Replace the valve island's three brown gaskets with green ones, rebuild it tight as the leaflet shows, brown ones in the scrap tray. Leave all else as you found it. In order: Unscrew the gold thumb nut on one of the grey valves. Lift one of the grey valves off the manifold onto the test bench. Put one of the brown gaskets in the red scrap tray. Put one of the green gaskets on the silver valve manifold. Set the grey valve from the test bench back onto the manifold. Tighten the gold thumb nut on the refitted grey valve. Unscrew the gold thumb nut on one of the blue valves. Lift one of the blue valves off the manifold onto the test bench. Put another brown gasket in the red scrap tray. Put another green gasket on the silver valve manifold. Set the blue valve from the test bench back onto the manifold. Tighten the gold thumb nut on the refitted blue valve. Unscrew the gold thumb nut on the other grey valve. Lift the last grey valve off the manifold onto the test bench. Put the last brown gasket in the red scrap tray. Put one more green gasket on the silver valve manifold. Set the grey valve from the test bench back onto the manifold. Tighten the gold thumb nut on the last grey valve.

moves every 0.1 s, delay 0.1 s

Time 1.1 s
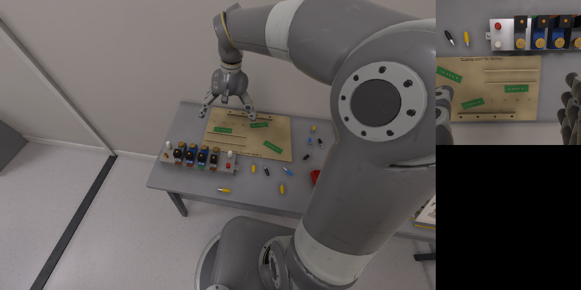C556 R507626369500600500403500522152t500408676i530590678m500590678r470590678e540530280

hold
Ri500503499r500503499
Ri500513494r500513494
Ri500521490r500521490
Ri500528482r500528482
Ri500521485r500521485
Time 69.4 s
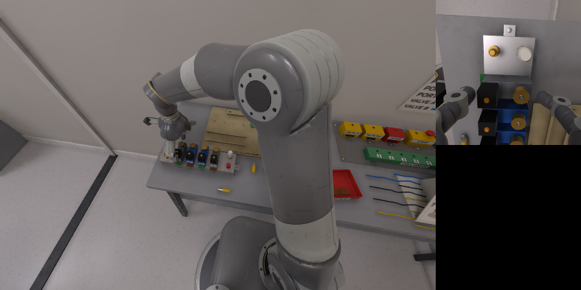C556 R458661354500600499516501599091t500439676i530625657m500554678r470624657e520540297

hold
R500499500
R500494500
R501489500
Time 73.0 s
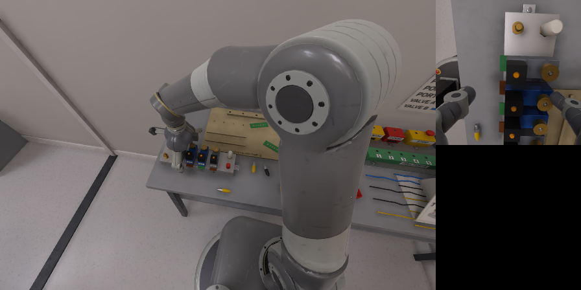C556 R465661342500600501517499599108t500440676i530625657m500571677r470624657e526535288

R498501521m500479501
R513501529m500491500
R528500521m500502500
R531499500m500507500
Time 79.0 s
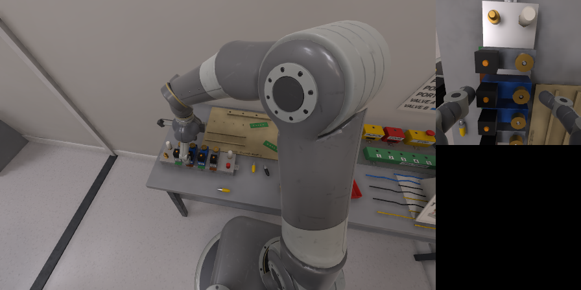C556 R470661353500600500516500599094t500440676i530625657m500556678r470624657e526536293

R510499489
R517500478
R506499477
R489499484
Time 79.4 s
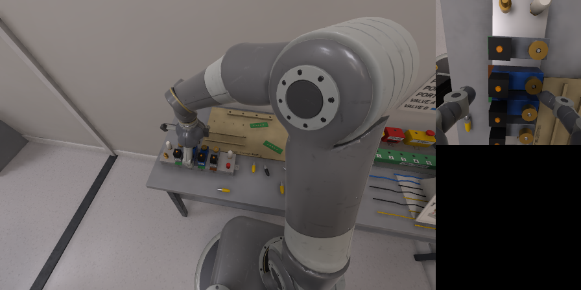C556 R474661347500600500516500599094t500440676i530625657m500557678r470624657e528534289

R478501493
R473500497
R475500492m500489501
R483501487m500483501
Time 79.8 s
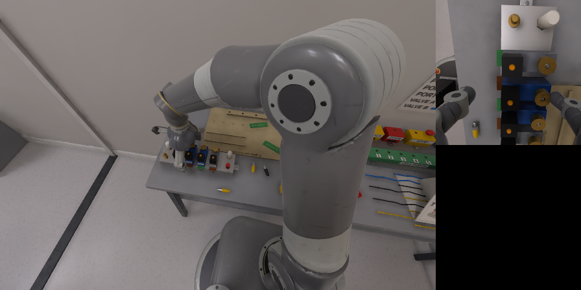C556 R466661344500600500517500599109t500440676i530625657m500572677r470624657e526534288

R491500501m500479501
R499500522m500480501
R513501529m500492500
R527500521m500502500
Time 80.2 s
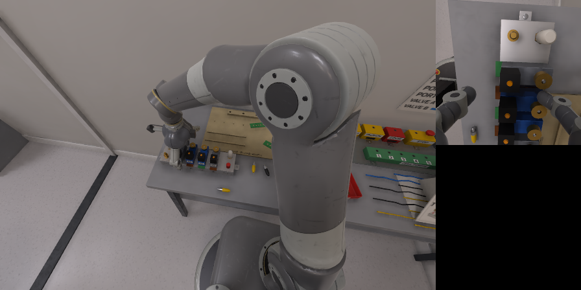C556 R464661348500600500516500599088t500440676i530625657m500552678r470624657e524536291

R530499500m500506500
R523499482m500506500
R505500479m500504500
R488500484
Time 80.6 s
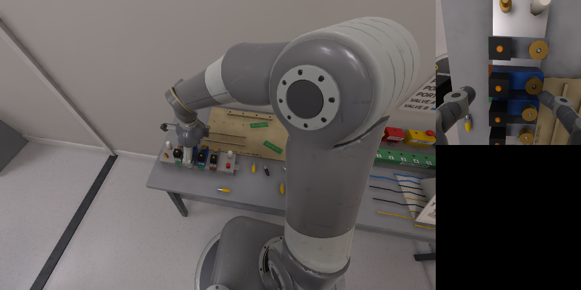C556 R475661347500600500516500599093t500440676i530625657m500556678r470624657e528534289

R479500493
R474500497
R475500491m500489501
R482500487m500483502
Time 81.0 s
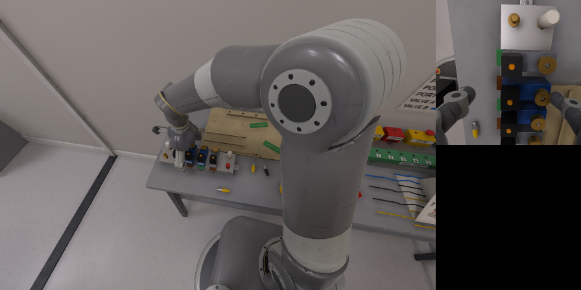C556 R467661344500600500517500599109t500440676i530625657m500572676r470624657e526534288

R490500502m500478502
R498500521m500479501
R513501529m500493500
R528500521m500503500
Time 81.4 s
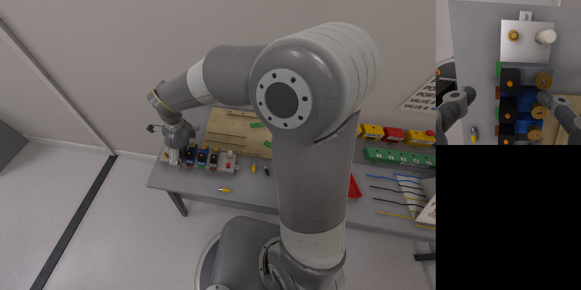C556 R464661348500600500516500599088t500440676i530625657m500551678r470624657e524536291

R531499500m500507500
R522500483
R504500479
R488499484
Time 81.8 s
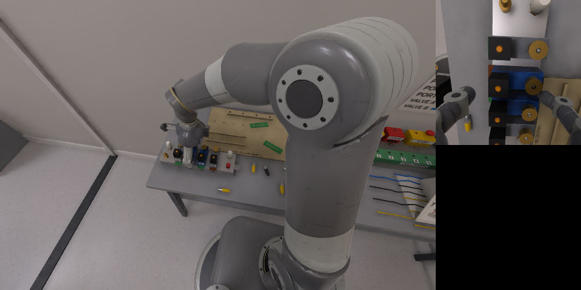C556 R474661347500600500516500599094t500440676i530625657m500557678r470624657e528534289

R479500492
R475500496
R477501491m500488501
R484501487m500482501
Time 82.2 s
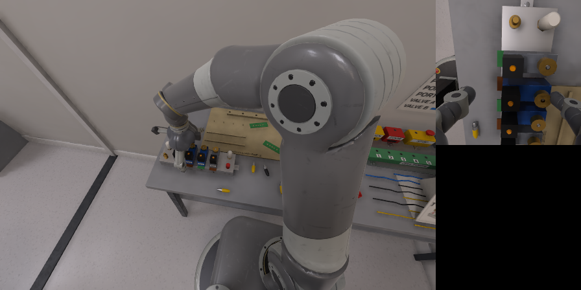C556 R466661344500600501517499599108t500440676i530625657m500571677r470624657e526534288

R492500502m500480501e498504509
R499500523m500483501
R513501530m500498500
R526500523m500504500
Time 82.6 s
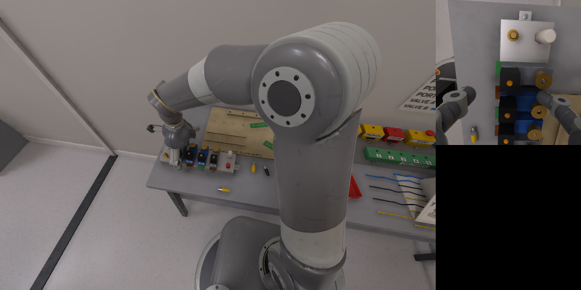C556 R464661348500600500516500599088t500440676i530625657m500551678r470624657e524536291

R521499511m500507500
hold
hold
hold
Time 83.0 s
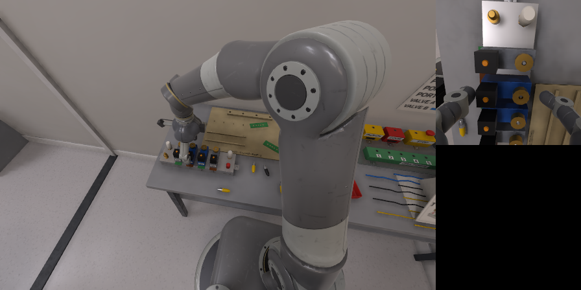C556 R470661353500600500516500599094t500440676i530625657m500557678r470624657e527537293

R501505499t500505500m500496500
R500511499t500504500r500499500
R499514499m500497500r500500499
R500512499m500497500r500500499
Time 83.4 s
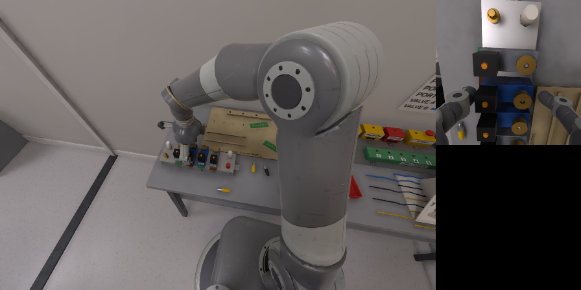C556 R470665352500600500516500599088t500443676i530625657m500554678r470623658e526537294

R500507499t500505500i500497502m500493500r500497503
Rt500498500i500500499m500499500r500501500
Rt500501500i500501499m500501500
R501500500
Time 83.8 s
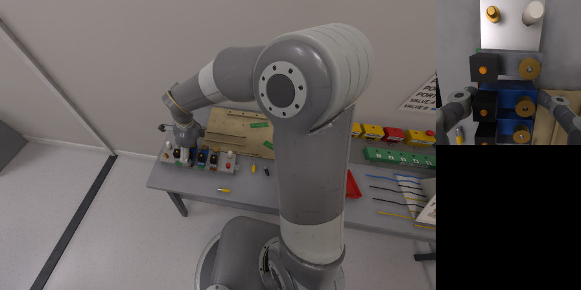C556 R470667352500600500516500599083t500444676i530622658m500551678r470623658e525538296

hold
hold
Rt500508500m500491500
Rt500512500m500489500
Rt500506500m500495500
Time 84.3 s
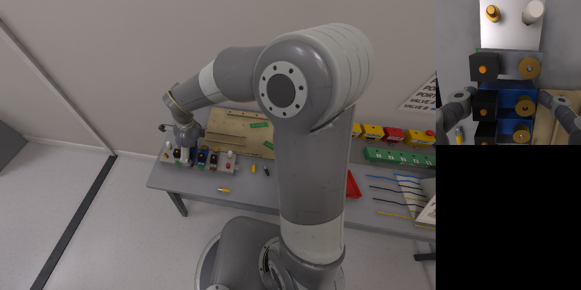C556 R470667352500600500516500599084t500445676i530625657m500552678r470625657e525538296

Ri500498502m500495499r500499501
Rt500508499i500494505m500485498r500496504
Rt500514498i500493506m500476496r500492507
Ri500492506m500477496r500491507
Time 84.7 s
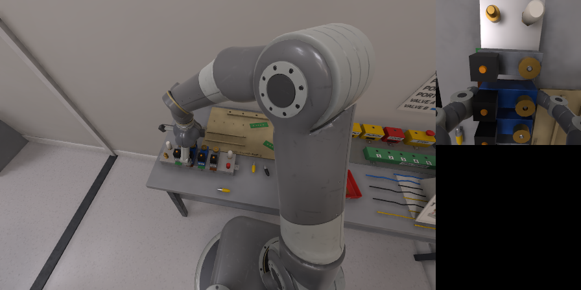C556 R470667352500600500516500599075t500449676i530622660m500548678r470623659e525538296

Rt500516498i500492506m500475496r500492506
Ri500492506r500492506
Ri500492505r500492505
Rt500516498i500492505r500492505
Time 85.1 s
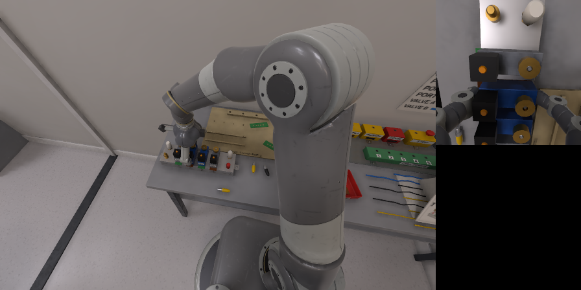C556 R470667352500600500516500599074t500450676i530613667m500547678r470613667e525538296

Ri500492505r500493505
R500498500i500492505r500492504
R500494500i500492505r500494503
R500487500i500493503r500499500
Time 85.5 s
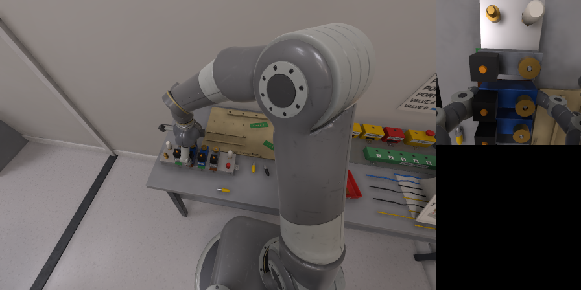C556 R470667352500600500516500599074t500450676i530603673m500547678r470603673e525538296

R500476500r500497501
R500467500i500497501r500495502
R500466497500499500500i500497501r500495502
R499471495500496500500r500495502
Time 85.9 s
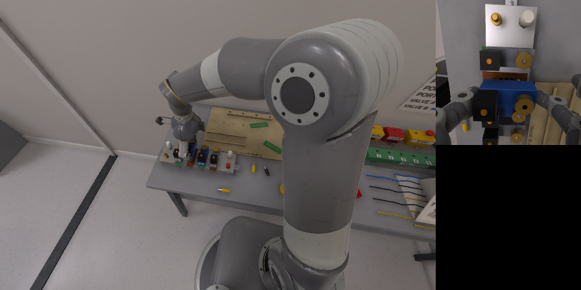C556 R470656352500600500516500599074t500450676i530597675m500547678r470598675e527535291

R498482492499487500500
R498492490499478499500
R498497486500473499500
R497499483500471500500
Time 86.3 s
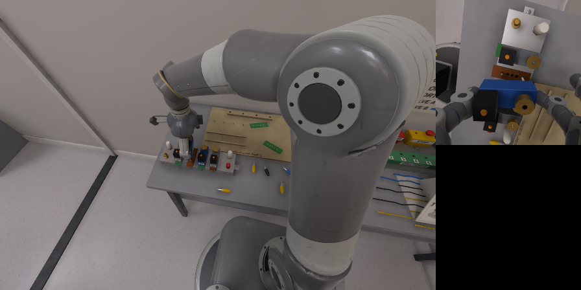C556 R469649348500600500491500600074t500450676i530595676m500547678r470595676e530533286

R497499482500470500500
R497499483500469500500
R497499483499469500500
R497500482499470500500
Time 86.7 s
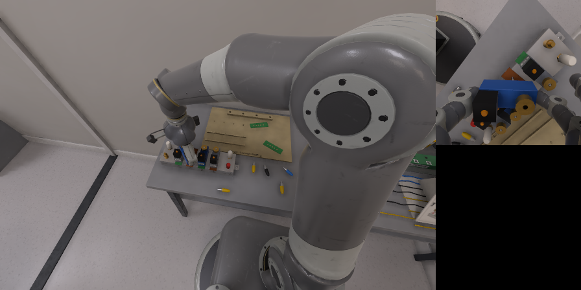C556 R468649340500600500446500584074t500450676i530595676m500547678r470595676e532531282

R497501483500470500500
R498502485500470500500
R498503487499470500500
R498506487499471500500
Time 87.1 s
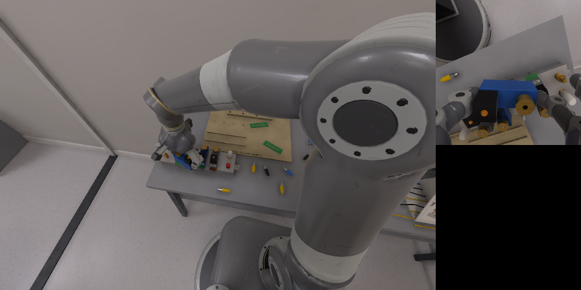C556 R467650333500600500414500551074t500450676i530595676m500547678r470595676e533530279

R498510487500475500500
R498515486500480500500
R498526489500489500500
R499537493
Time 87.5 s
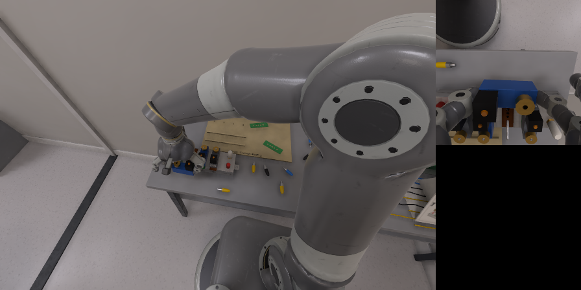C556 R466656327500600500402500518074t500450676i530595676m500547678r470595676e533530280

R500540497500500500500
R500536499
R500527499
R500518499
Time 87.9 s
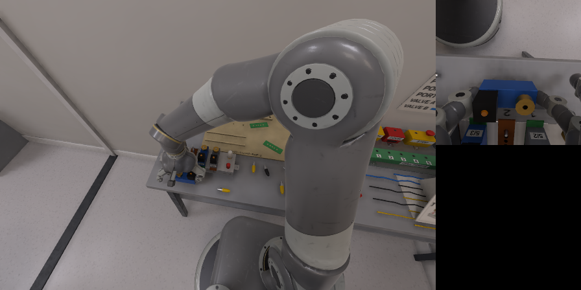C556 R466673326501600500401501516074t500450676i530595676m500547678r470595676e528535290

R501511500
R500507500
R500504500
hold
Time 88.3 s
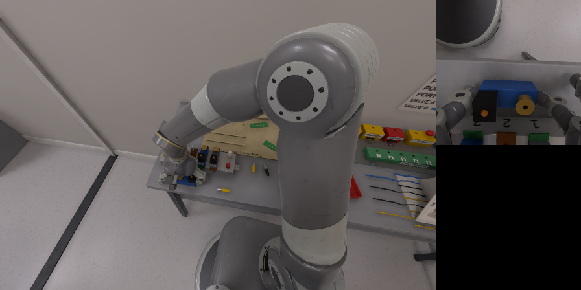C556 R466678326500600500401500517074t500450676i530595676m500547678r470595676e526537294

hold
hold
R500500500500499500500t500512498m500481497
Rt500504500m500494500
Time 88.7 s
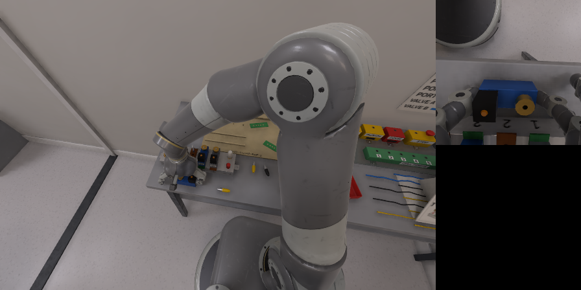C556 R466678326500600500401500516074t500450676i530595676m500547678r470595676e526537294

Rt500499500m500501500
R500498500t500498500m500502500
R500493500t500497501m500503500
R500486500t500496501m500503500
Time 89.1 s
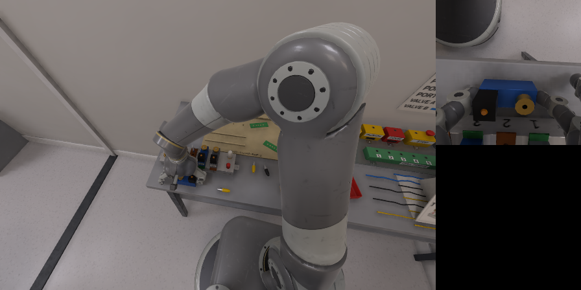C556 R466678326500600500401500516078t500448676i530595676m500549678r470595676e526537294

R500474500m500503500
R500463501t500494500i500510495m500507500r500510495
R501456504t500492499i500517491m500510500r500519489
R502456507500502500500i500517491r500520489
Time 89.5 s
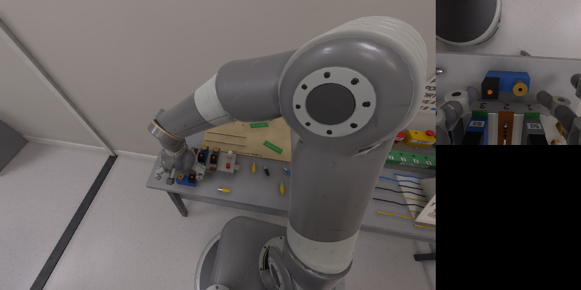C556 R466664326500600500401500516088t500443677i530599674m500554678r470599674e530533287

R502469511499511500500i500516489r500519487
R503484512499522499500i500514490r500512491
R502493514499530499500i500512491r500509493
R502495515500534500500
